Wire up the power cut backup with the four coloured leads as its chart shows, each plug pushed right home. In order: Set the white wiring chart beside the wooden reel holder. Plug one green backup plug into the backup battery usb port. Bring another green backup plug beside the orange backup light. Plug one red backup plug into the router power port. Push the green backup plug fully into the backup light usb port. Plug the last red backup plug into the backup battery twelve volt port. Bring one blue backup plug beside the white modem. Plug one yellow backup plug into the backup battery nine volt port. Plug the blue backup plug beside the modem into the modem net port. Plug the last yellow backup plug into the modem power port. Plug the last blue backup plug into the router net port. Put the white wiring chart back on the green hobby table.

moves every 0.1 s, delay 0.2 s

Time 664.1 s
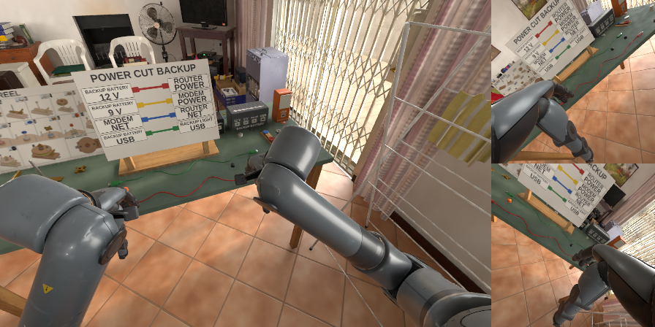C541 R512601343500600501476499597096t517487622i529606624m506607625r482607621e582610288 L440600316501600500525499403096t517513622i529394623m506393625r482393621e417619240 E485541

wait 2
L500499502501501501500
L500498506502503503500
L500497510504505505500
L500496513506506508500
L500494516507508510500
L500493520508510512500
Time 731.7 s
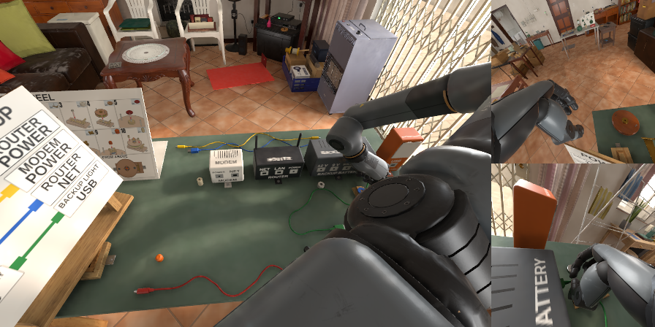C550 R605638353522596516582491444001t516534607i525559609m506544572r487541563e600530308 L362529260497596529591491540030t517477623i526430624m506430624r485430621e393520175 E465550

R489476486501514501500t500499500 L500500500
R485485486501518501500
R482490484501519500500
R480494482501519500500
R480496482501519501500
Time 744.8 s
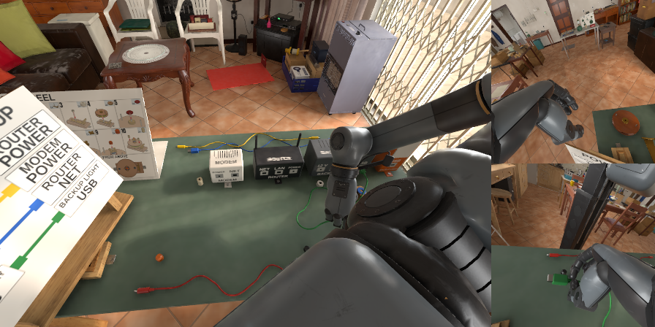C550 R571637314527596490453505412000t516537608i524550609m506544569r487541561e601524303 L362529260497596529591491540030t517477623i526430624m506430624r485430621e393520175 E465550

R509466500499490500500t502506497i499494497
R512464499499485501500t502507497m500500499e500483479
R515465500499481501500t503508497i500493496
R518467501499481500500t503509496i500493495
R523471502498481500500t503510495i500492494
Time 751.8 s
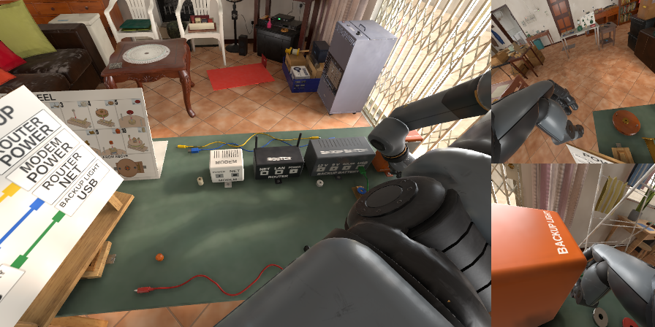C550 R634643358522594527579499439000t513544607i524550610m506545563r486543556e601530307 L362529259497595530591491540030t517477623i526430624m506430624r485430621e393520176 E465550

R499500493 L500501502
R499500493500500500500t509521484
R500500494
hold
hold
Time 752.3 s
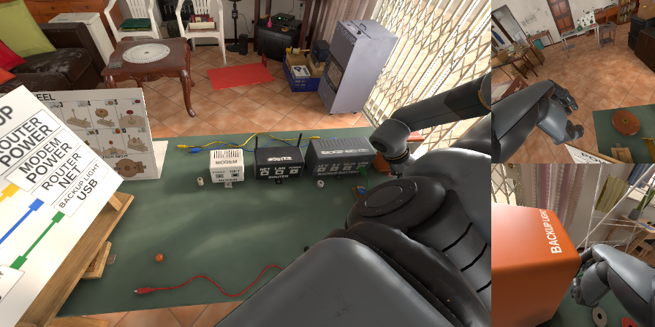C550 R634643356522594528579499439000t513543607i524549610m506545563r486543556e601529306 L362529260497596529591491540030t517477623i526430624m506430624r485430621e393519175 E465550

R501500494i498478479 L500499499
R501497493t507514490i499485486m500500503r500499502
R501484490t505499497i500501495m500500506r500497506
R500470486t504488500i501513499m500499510r500499507
R494460482500497500500t504487501i501515500r500500507e503470471
R484457486501493500500t504486503i501514502m500500505r500500505 L499500496
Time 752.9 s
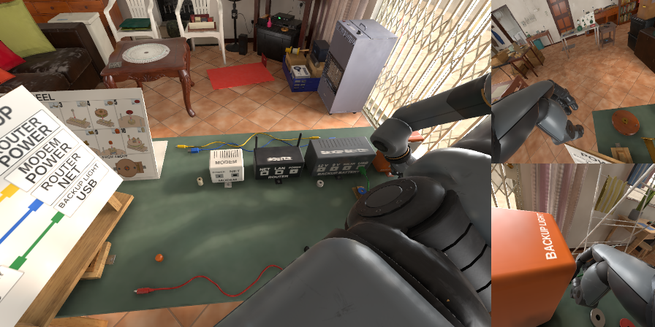C550 R634639354522594527579499439000t513542605i524550608m506544568r487541560e601524301 L362529260497596529591491540030t517477623i526430624m506430624r485430621e392519175 E465550

R467471490499490500500t501495501i501505501m500500502 L499501498
R454487493499488500500t500499500
R447496496499487501500i500499500 L500500501
R447499495499487501500i500499500 L500500500
R447500493499487501500
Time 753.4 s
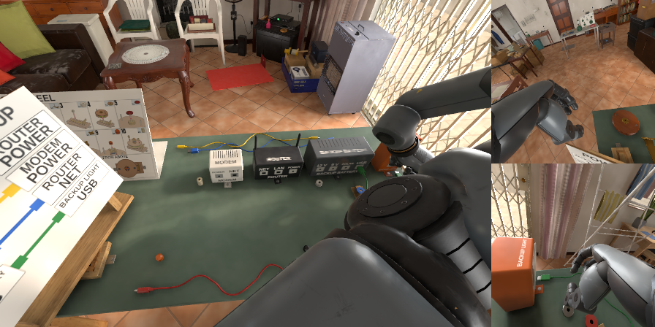C550 R619624349517594530588499453008t518529608i525564609m506544575r487541566e601514292 L362529260497596529591491540030t517477623i526430624m506430624r485430621e393520175 E465550

R447500491500488501500t500501500
R448500492500488501500 L500500501
R449500493499488501500e501512511
R448500494499487501500e501515515
R448501494499487501500e499517520
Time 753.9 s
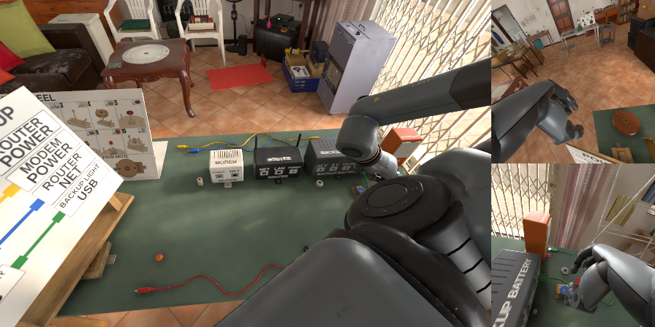C550 R590624346509594533597500474007t518530607i525563609m506544575r487541566e601517296 L362529260497595530591491540030t517477623i526430624m506430624r485430621e393520175 E465550

R448501493500487501500
R449500493500488500500
R449500493499488500500
R448500493499487501500
R449500490500487501500
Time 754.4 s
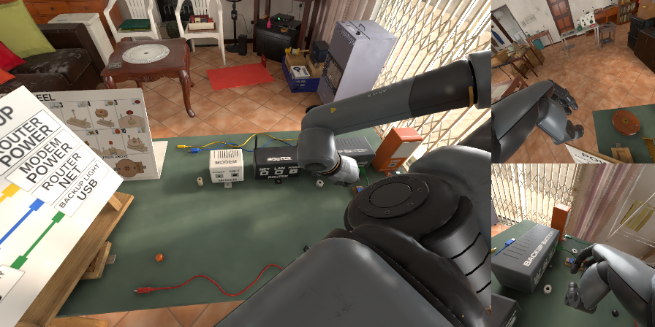C550 R561624343500595533600500498007t518530607i525563609m506544575r487541566e599528309 L362529260497595530591491540030t517477623i526430624m506430624r485430621e393520175 E465550

R450500487500488501500
R451500483499487501500
R452500480499487500500e469533531
R454500476500487500500e463532530
R455501473500488501500e456528528
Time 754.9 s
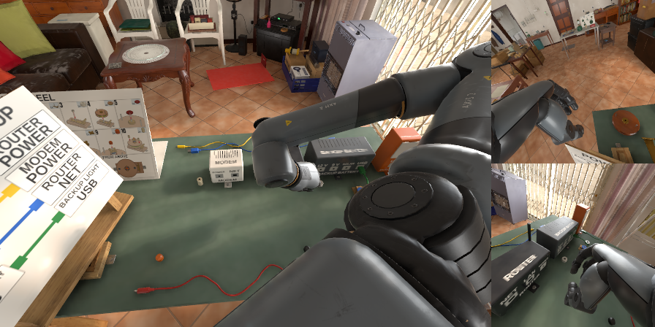C550 R533624337492595530598501521007t518530607i525563609m506544575r487541566e587545326 L362529260497596529591491540030t517477623i526430624m506430624r485430621e393520175 E465550

R457501470499488501500e448519526
R458500468499487501500e442510524
R459500467499487500500e435504520
R459500467499488500500e430498515
R460500468499488500500e429493507
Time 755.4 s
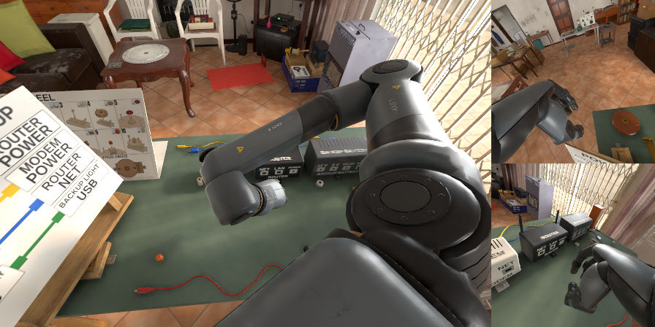C550 R508624321484595527590502544007t518530607i525563609m506544575r487541566e558555340 L362529260497596529591491540030t517477623i526430624m506430624r485430621e393520175 E465550

R459500467498487500500e428487499
R459500467498487500500e429482491
R459500467498487500500e431478483
R459500467499488500500e436475477
R459500468499488500500e440472469
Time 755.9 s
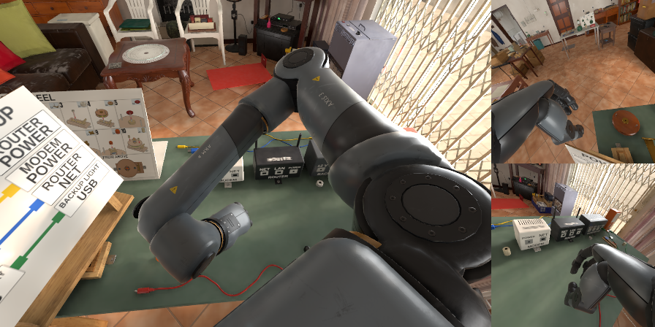C550 R485624303479595521577503564007t518530607i525563609m506544575r487541566e518547339 L362529260497596529591491540030t517477623i526430624m506430624r485430621e393520175 E465550

R459501468498487500500e447472464
R459503468498487500500e455479464
R462510469498487500500
R465518472499487501500
R477529482499490501500
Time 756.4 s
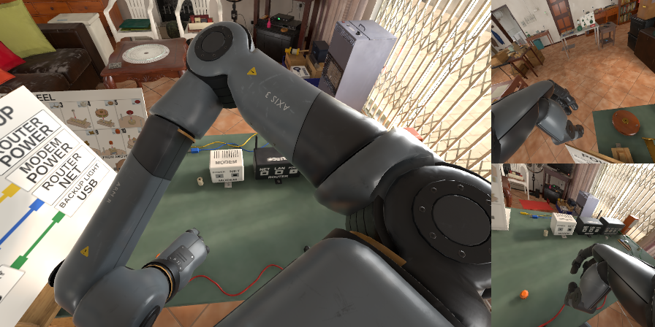C550 R462626286476596515561503580007t518530607i525563609m506544575r487541566e491537321 L362529260497596529591491540030t517477623i526430624m506430624r485430621e393520175 E465550

R489533491499492501500
R497522497
hold
R501501501499500500500
R500500500
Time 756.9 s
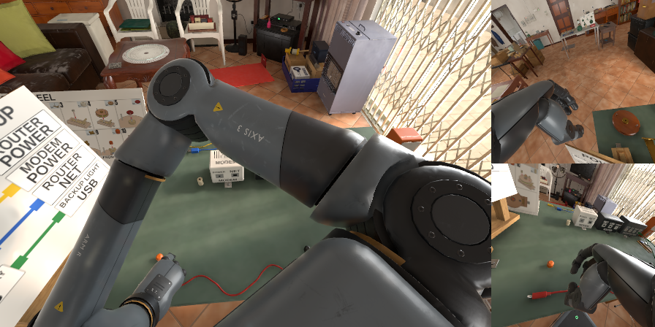C550 R453638279473596511549504587007t518530607i525563609m506544575r487541566e484545315 L362529260497596529591491540030t517477623i526430624m506430624r485430621e393520175 E465550

hold
R498501500t499497500i500503500
R491508499
R484515498t500497500
R481520497500501500500
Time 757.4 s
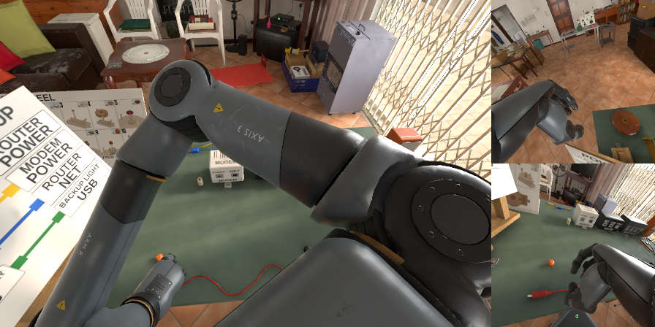C550 R452639279474596510549504587008t517529607i526564609m506544575r487541566e484546314 L362529260497596529591491540030t517477623i526430624m506430624r485430621e393520175 E465550

R482523497
R487522497
R493520498
R497517499e501518498
R499514500e505521503
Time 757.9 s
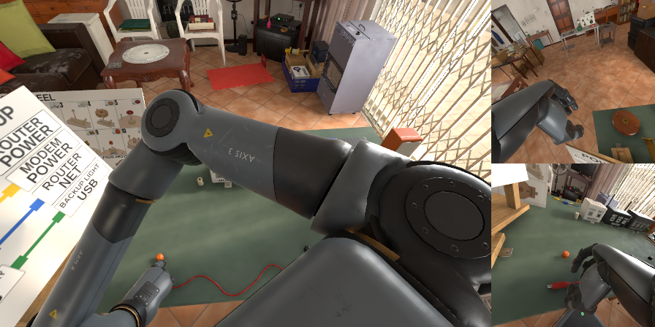C550 R444650278474596511549504587011t517527607i526566609m506544575r487541566e480554308 L362529260497596529591491540030t517477623i526430624m506430624r485430621e393520175 E465550

R500508500e504513503
R500505500
hold
hold
R500505500t500504501i500496501
hold
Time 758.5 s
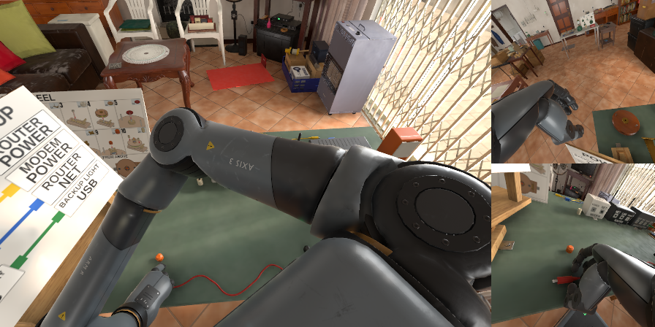C550 R443654278474596511549503587011t518527607i526566608m506544575r487541566e481559309 L362529260497595530591491540030t517477623i526430624m506430624r485430621e393520175 E465550

hold
Ri499496501
Rt499502501
Ri500496501
Rt499502501i500496501
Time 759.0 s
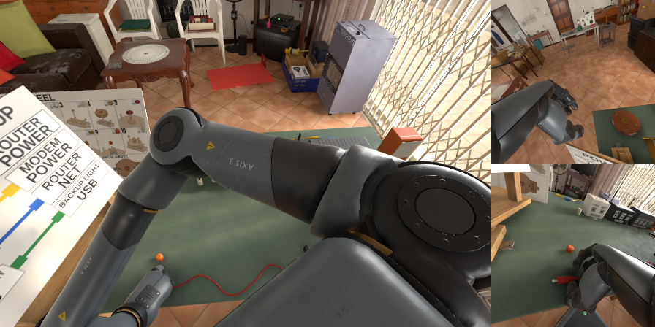C550 R443654278474596511550504587005t518531607i525561608m506544575r487541566e481559309 L362529260497595530591491540030t517477623i526430624m506430624r485430621e393520175 E465550

Rt499502501
Rt499503501i499496501
hold
Rt499503501i499496501
Rt500502500i500498499
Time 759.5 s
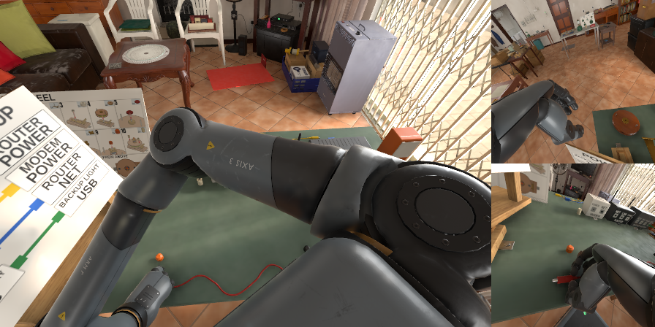C550 R443653278474596511550504587001t518533607i525556608m506544575r487541566e481559309 L362529260497595530591491540030t517477623i526430624m506430624r485430621e393520175 E465550

Rt501512495i499490494m500500497r500500498
Rt503520490i499483488r500500497
Rt503521489i499482487m500500497
Rt504519491i499482488m500500497r500500497
R500500501i499483489m500500497r500500497
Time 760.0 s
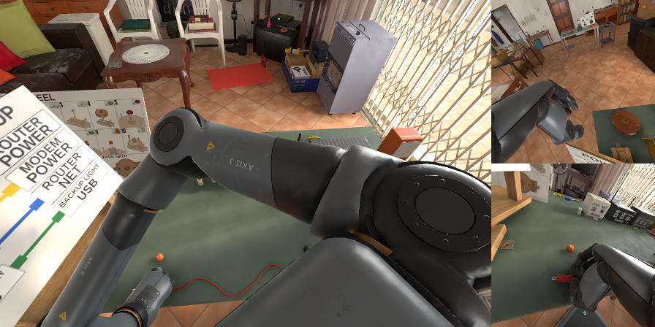C550 R443654278474596511549504587000t516539604i524552606m506544572r487541564e481559309 L362529260497595529591491540030t517477623i526430624m506430624r485430621e393520175 E465550

R500495502t504514494i499485491m500500497
R499489504t504513494i499486491m500500497r500500497
R499484506t504511495i499488493m500500497
R500481507t503509496i499490494r500501498
R500477509t503507498i499493496m500501498
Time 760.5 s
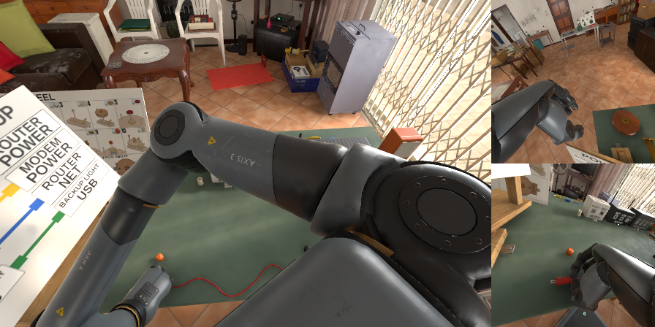C550 R443650280474596510549504587000t515539606i524551608m506544567r487541559e482556311 L362529260497596529591491540030t517477623i526430624m506430624r485430621e393520175 E465550

R499475512t503504499i500495498m500501499
R499476514t503502500i500497499m500500501r500500501
R499482511t503503499i500496498m500499503r500500502
R499491505
Rt502504498m500500503r500500502
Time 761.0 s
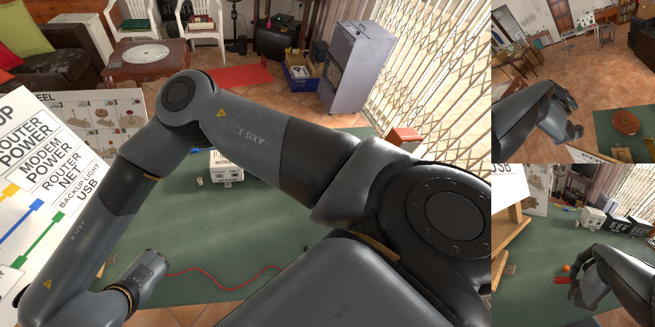C550 R442638285474596510549504587000t516538607i524551609m506544567r487541559e486547317 L362529260497596529591491540030t517477623i526430624m506430624r485430621e393520175 E465550

hold
hold
hold
R508485506
R515469511
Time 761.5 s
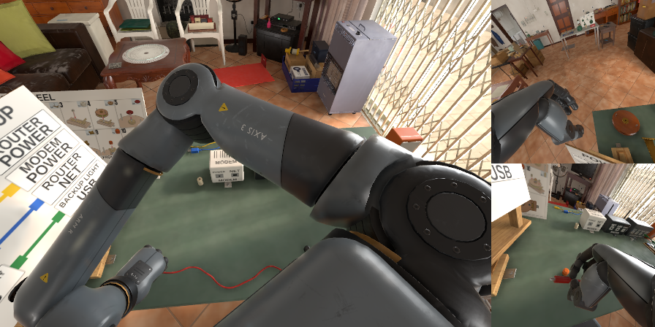C550 R442637286474596510549504587000t516538607i524551609m506544570r487541561e486547317 L362529260497596529591491540030t517477623i526430624m506430624r485430621e393520175 E465550

R522461515r500499501
R527463518m500500501
R531469522500501500500
R535475525501503499500r500500501
R538483526501509499500m500500501
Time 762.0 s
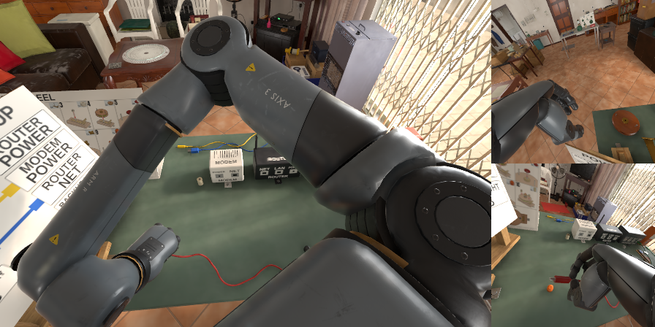C550 R454619294473596510550505587000t516538607i524551609m506544570r487541562e499532327 L362529260497595530591491540030t517477623i526430624m506430624r485430621e393520175 E465550

R539490527500514498500
R541495528500517498500
R541498528500517498500
R541500528500517498500
R541501528500517498500
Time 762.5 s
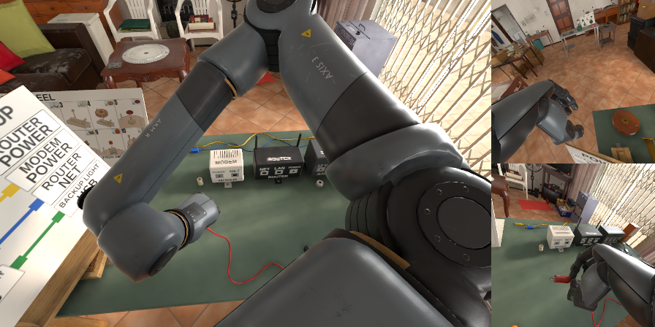C550 R476614308478596516569504572000t516538607i524551609m506544571r487541563e521527336 L362529260497595530591491540030t517477623i526430624m506430624r485430621e393520175 E465550

R541501527500517498500
R540500527500517498500r500500501
R540499528500517498500
R540500528499517498500t502505498i500495497
R541500527499517498500t502506497i500494496r500500499
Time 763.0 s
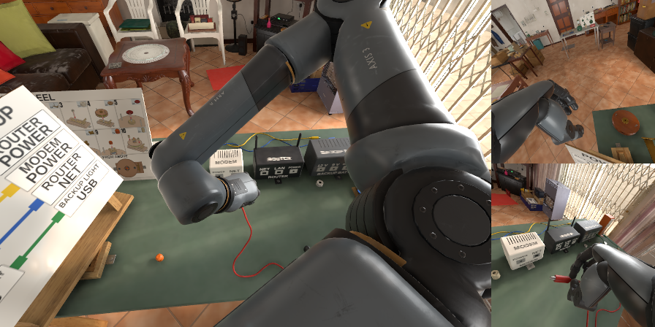C550 R499614323486597521588503547000t516537607i524551609m506544571r487541564e547526339 L362529260497595530591491540030t517477623i526430624m506430624r485430621e393520175 E465550

R542500525499517498500m500500499
R544500519500517498500t502507497i499493496
R546500512500517498500t502508496i499493495m500500498r500500498
R546499500499517498500i499492495m500500498r500501498
R546499489499517499500t503509496m500500497r500501498
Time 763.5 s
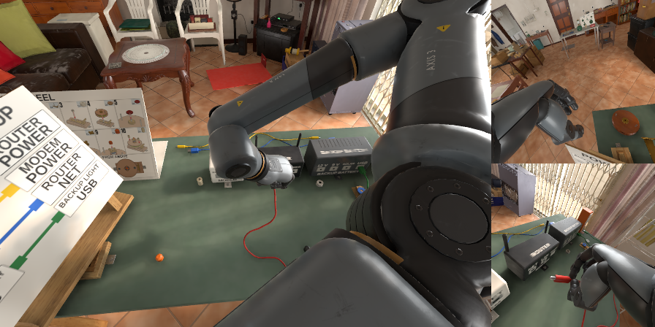C550 R524614334495598521599501517000t516538607i524551609m506544570r487541562e574526331 L362529260497596529591491540030t517477623i526430624m506430624r485430621e393520175 E465550

R542502478499517499500t503506497i500494496r500501498
R537507472499517499500t502504498i500496497m500500499r500500499
R530518474499517498500m500500502r500499501
R523531480499517498500r500499502
R514541492498517499500m500500502e487508515
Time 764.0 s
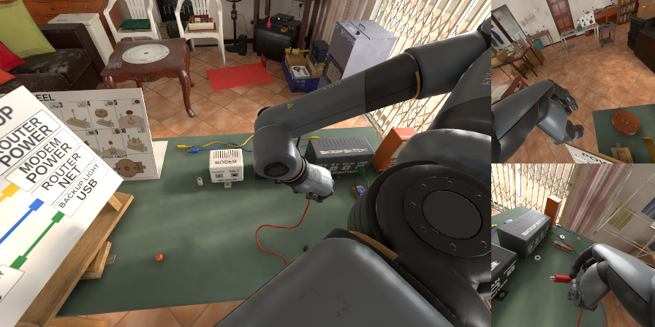C550 R545618323503598520599500485000t516538607i524551609m506544568r487541560e591529319 L362529260497595530591491540030t517477623i526430624m506430624r485430621e393520176 E465550

R507546502498516500500r500500501e478510522
R501543511499513500500m500500501r500500501
R499537516499509500500m500500501
R498525520499504500500m500500501r500500501
R498514520m500500501
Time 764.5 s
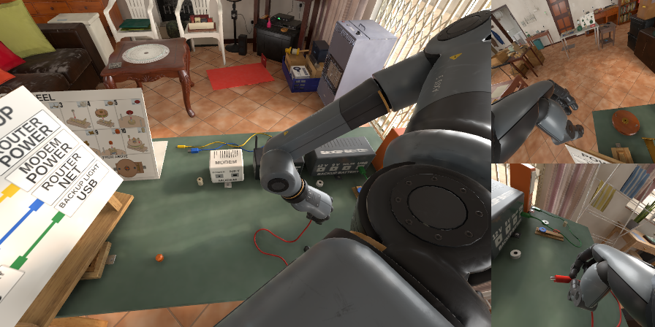C550 R550641325509598516592498461000t516538607i524551609m506544570r487541562e581535329 L362529260497596529591491540030t517477623i526430624m506430624r485430621e393520175 E465550

R499506513500500501500r500500501
hold
hold
Rr500500499
R500500502m500500499
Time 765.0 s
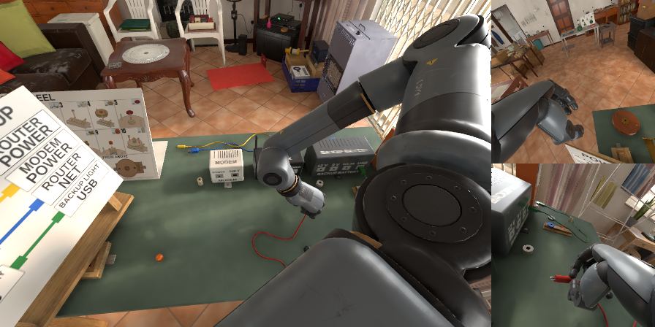C550 R549645331508598516592499460000t516538607i524551609m506544571r487541563e579537331 L362529260497596529591491540030t517477623i526430624m506430624r485430621e393520175 E465550

R497501513499500500500
R495501525
R494501531498500500500
R494501530498500500500
R496501525
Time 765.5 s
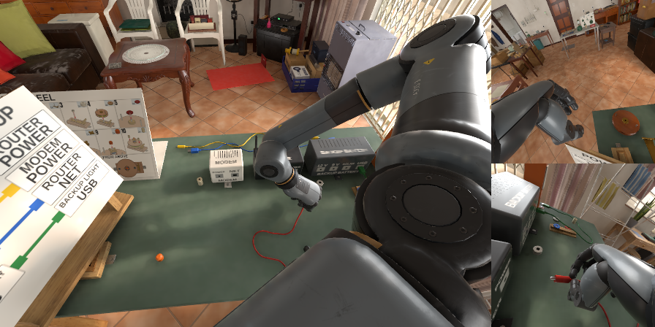C550 R548645340508599514591498460000t516538607i524551609m506544570r487541562e578537332 L362529260497596529591491540030t517477623i526430624m506430624r485430621e393520175 E465550

R498500517
R499499509
hold
R500500500
hold
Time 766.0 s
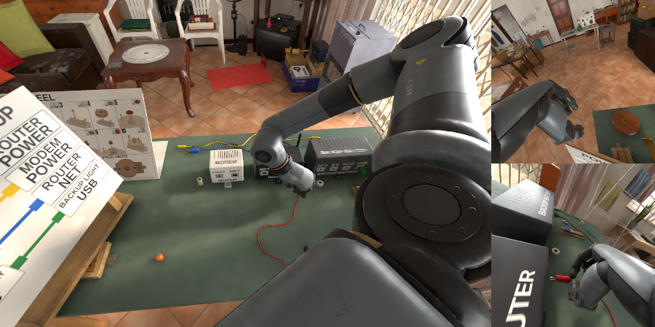C550 R546645347508599513591498460000t516538607i524551609m506544570r487541562e576538333 L362529260497596529591491540030t517477623i526430624m506430624r485430621e393520175 E465550

R500500500
R500499505
R499499509
R499500509
R499500508
R499500508
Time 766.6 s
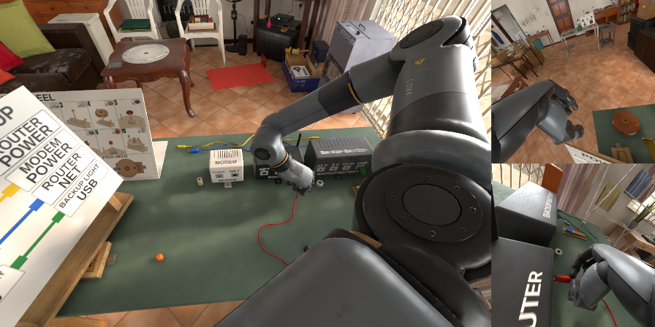C550 R546645350508599513591498460000t516538607i524551609m506544570r487541562e575538333 L362529260497596529591491540030t517477623i526430624m506430624r485430621e393520175 E465550

R499500508
hold
R500500505
hold
Rm500500501r500500501
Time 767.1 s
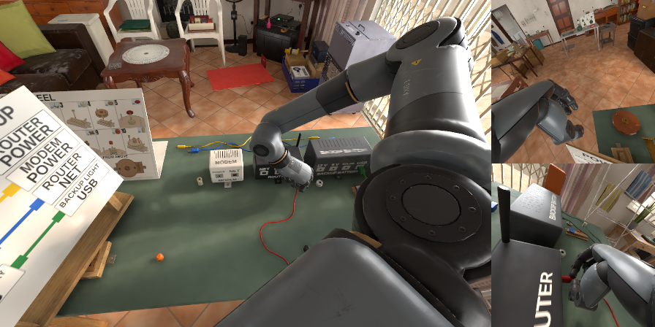C550 R546645353508599513591497459000t515538607i524552609m506544570r487541562e574538334 L362529260497595530591491540030t517477623i526430624m506430624r485430621e393520176 E465550

R499500504
R499500507
R498500511e492497503 L500500501
R497500514i499494497e493499503
R496500515t503505498i499493496
R497500514
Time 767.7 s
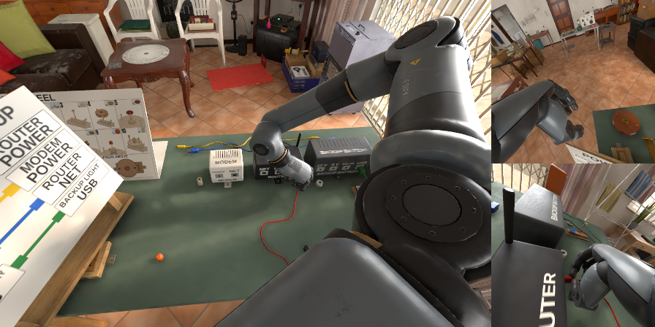C550 R546645354509599512591497460000t514539607i524553610m506544571r487541563e573538335 L362529260497595530591491540030t517477623i526430624m506430624r485430621e393520176 E465550

Rt505506497i499491495r500500499
R500501503
R501501498t506507497i499490494m500500499
R500501497
Rt505509496i499489494
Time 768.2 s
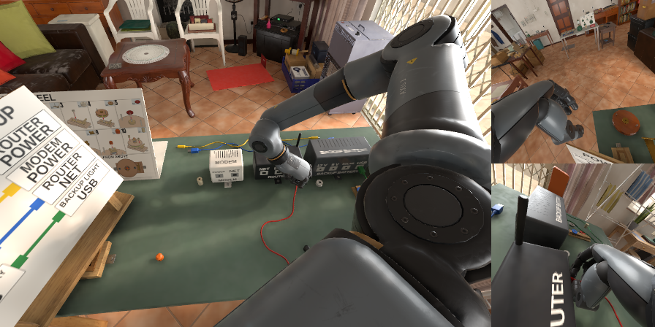C550 R546644356508599513591498460000t513538607i524553610m506544571r487541563e573538335 L362529260497595530591491540030t517477623i526430624m506430624r485430621e393520176 E465550

hold
Rt505511495i499488493m500500499r500500499
Rt503508496i499491494
R500501500t501503499i500497498
R500498498t500499500i500501500m500500501r500500501
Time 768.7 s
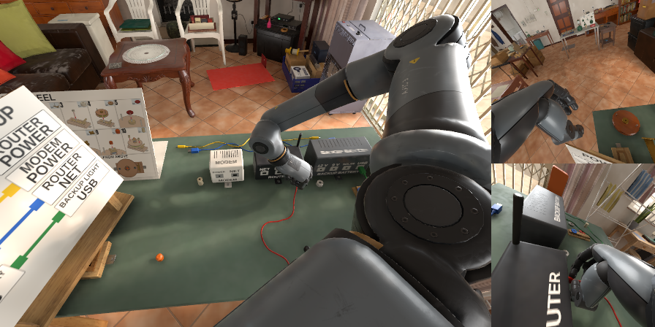C550 R546644355508599513591498459000t514538608i524553610m506544570r487541562e573538334 L362529260497595530591491540030t517477623i526430624m506430624r485430621e393520175 E465550

R501487495t500498500i500502500r500500501
R502474492500499499500t500498500i500502500
R507463490t500497500i500504500
R515461490501499499500t502492500i501509499m500500502r500500502
R529470494501498499500t503494500m500500503r500500503
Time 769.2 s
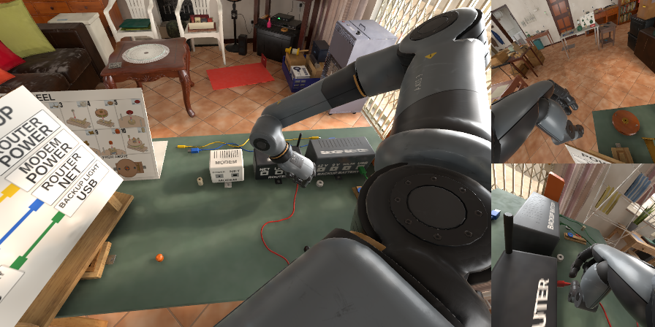C550 R547634351509599513592497460000t514535608i525555610m506544570r487541562e580533330 L362529260497596529591491540030t517477623i526430624m506430624r485430621e393520175 E465550

R542480498501497499500t502497500m500500503r500500503
R549489500501496498500t501500500i500501500m500500502
R550494500501496498500m500500502r500500501
R550497500502497498500
R550499501502497498500
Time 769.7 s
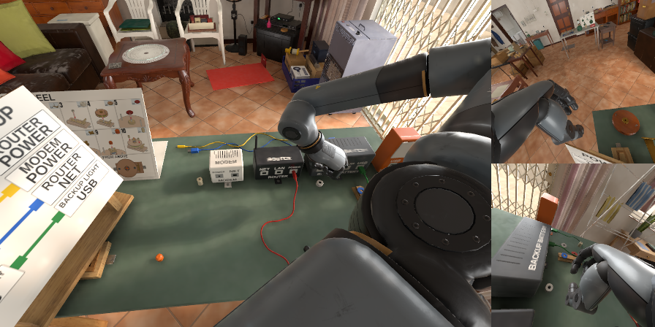C550 R569624349510598516594496466007t517530608i525563609m506544574r487541566e598529310 L362529260497596529591491540030t517477623i526430624m506430624r485430621e393520175 E465550

R550499501502497498500e522502459
R550500501502497498500
R549500501502497498500
R551500501502497498500
R551500500502497499500
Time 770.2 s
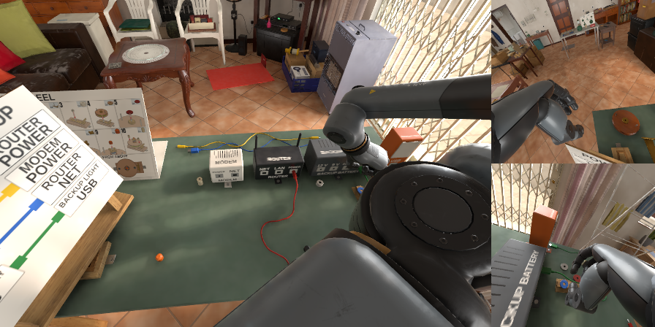C550 R596624349511598519596494471006t517530608i525563609m506544575r487541566e609529289 L362529260497596529591491540030t517477623i526430624m506430624r485430621e393520175 E465550

R550501500502497499500e501487479
R550502500502497498500e497484488
R550505501502497498500e495484496
R548512501502497499500
R543519500502497499500
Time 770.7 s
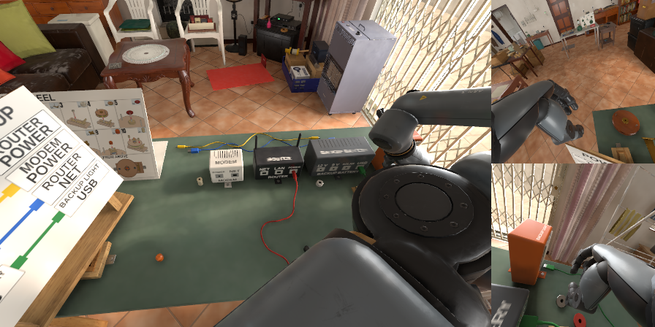C550 R624625349513597522597493476006t517530608i525563609m506544575r487541566e609523280 L362529260497596529591491540030t517477623i526430624m506430624r485430621e393520175 E465550

R530527500502497499500
R518531499501498499500
R507521500
R501507500
hold
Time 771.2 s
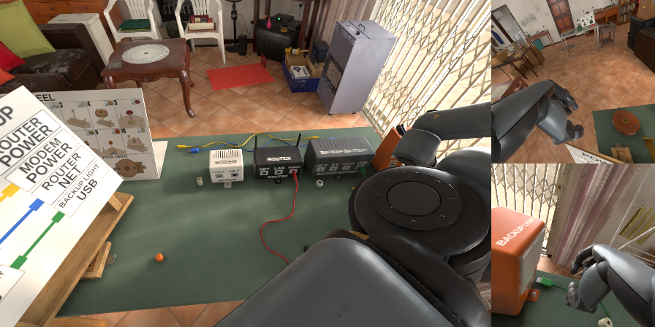C550 R639638349513596525598492481006t517530608i525563609m506544575r487541566e607524288 L362529260497596529591491540030t517477623i526430624m506430624r485430621e393520175 E465550

hold
hold
hold
R500501501
R499501501
